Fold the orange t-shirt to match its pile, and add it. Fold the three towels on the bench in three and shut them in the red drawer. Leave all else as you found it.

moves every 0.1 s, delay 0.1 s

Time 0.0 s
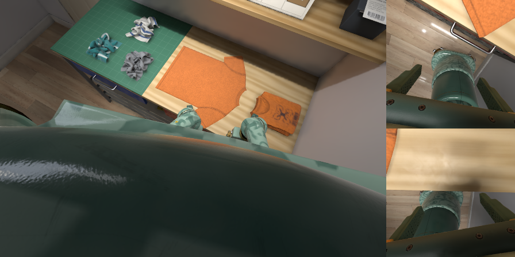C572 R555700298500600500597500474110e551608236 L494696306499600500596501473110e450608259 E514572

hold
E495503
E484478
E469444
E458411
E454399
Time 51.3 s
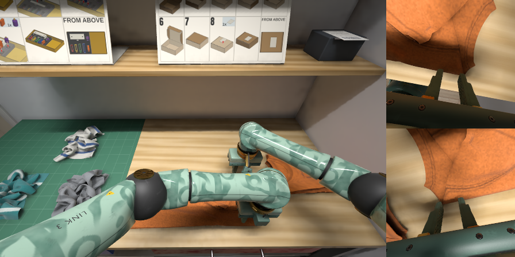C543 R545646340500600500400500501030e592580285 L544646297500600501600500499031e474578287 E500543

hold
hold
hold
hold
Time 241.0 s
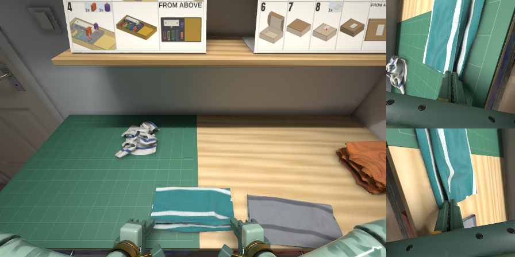C544 R529641294483566573500426567002e607584269 L466642295519566572497574433002e386585266 E500543

R500500500500500500520 L500500500500500500520
hold
hold
hold
hold
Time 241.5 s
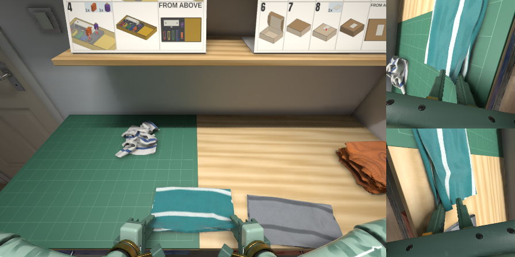C543 R529641294483566573500426567022e607584269 L466641296520566573497574433022e386585267 E500543

hold
R501500498499500500500 L499500497498500499500
R502499496496500501500 L499499494495501499500
R502496493492499502500 L498497492491503498500e492487505
R501493490488498503500 L498494490488504497500e489480507
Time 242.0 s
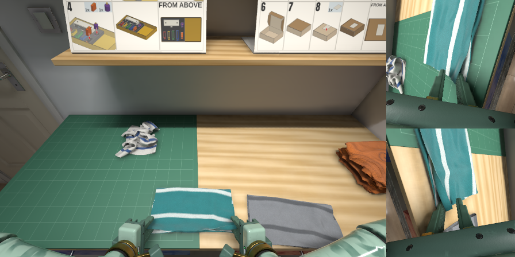C544 R530641293482569571501428570022e608583269 L465641294521569569497571430022e385584266 E500543

R501492489486498503500 L498492490486504497500
R500491491486498503500 L500491491485505497500
R500491494485499502500e507478509 L500490493485504498500
R499490497485500500500e502479513 L499490496485501500500
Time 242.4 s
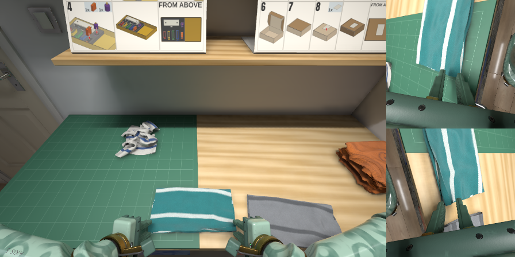C543 R530638289477580555502444583022e612576271 L465638290528580552495556417022e380576269 E500543

R498490498485500498500e498481515 L499490499485499502500
R498490499485500497500e495482517 L499490500485498504500
R497490501485501497500e493480519 L500490501485498504500
R495489503485501497500e491480519 L501489503485498504500
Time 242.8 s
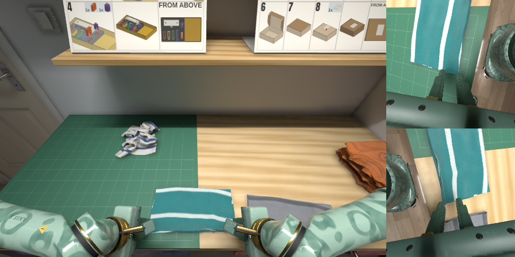C544 R530634288479591536501463593022e612568276 L464634290524591534495536407022e380568274 E500543

R494488505485501497500 L501488506485498504500
R493488507484501497500 L501488507485498505500
R493488508485501497500 L501488508486498504500
R493489509487501497500 L502489508487498503500
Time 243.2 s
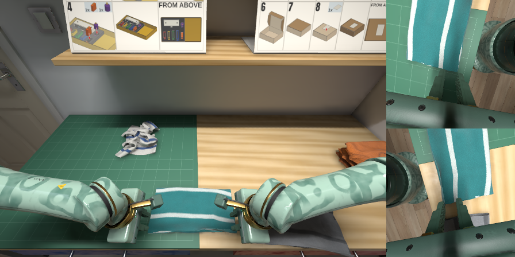C544 R527629291484597515501485599022e608559284 L465629292518597514496515401022e384560282 E500543

R493491508490501498500 L502491507489498503500
R494493506493500499500 L502493506492499502500
R497495504495500499500 L501495504496499501500
hold
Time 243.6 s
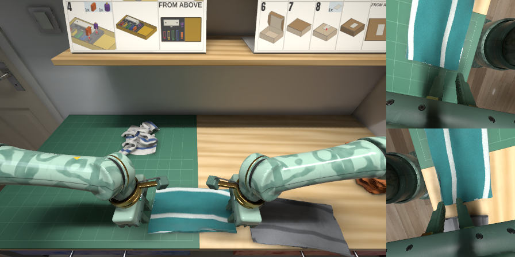C544 R525625294486599502502498600022e603554289 L466625295514599501498501400022e387555287 E500543

hold
hold
hold
hold
B500503500
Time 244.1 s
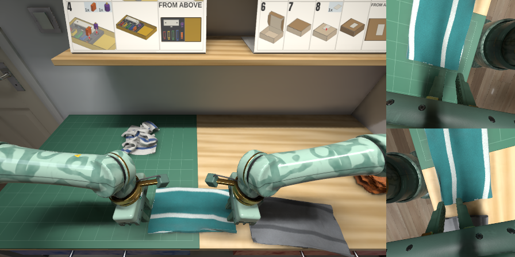C544 R525625294487599501502500600022e602553290 L466625295514599500499501400022e388554287 E500543

B501510500
B503520500
B504531500
B505541500
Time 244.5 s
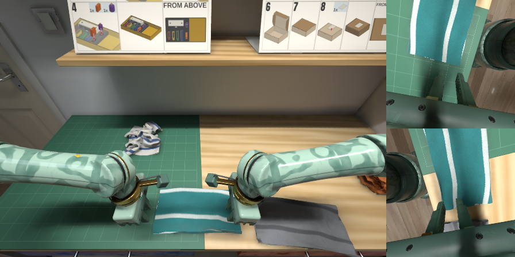C543 R524625294486599501502500600022e603553290 L465625295514599500499501400022e389554287 E500543

B506549500
B507555499
B507559499
B508561500
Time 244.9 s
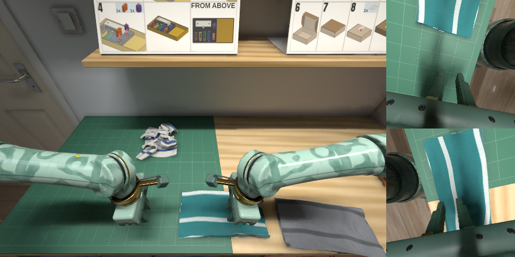C544 R524625294487599501502500600022e602553290 L466625295514599500499501400022e387554287 E500543

B508561500
B507558500
B506554499
B506547500
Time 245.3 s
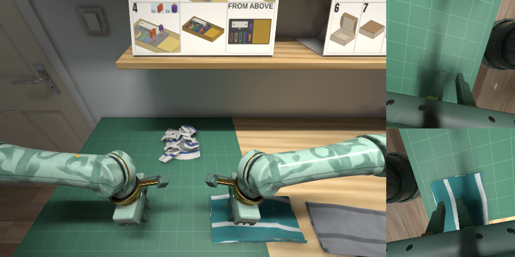C544 R525625294487599501502500600022e606553289 L466625295514599500499501400022e391554287 E500543

B505539500
B503529500
B502518500
B501507500
